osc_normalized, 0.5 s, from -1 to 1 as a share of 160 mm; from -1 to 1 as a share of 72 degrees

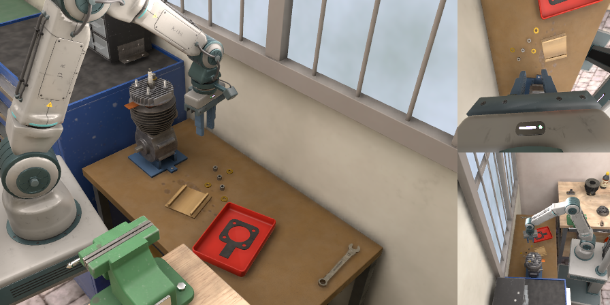R 511 21 204, 0 1 -100, -95 -31 0, 32. Base. Camera -38 -881 943, 45 65 -61, 83 -56 2

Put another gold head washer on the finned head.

[0.004, -0.027, -0.727, 0.001, -0.003, 0.212, 0.42, 0.000, 0.000, 0.000]
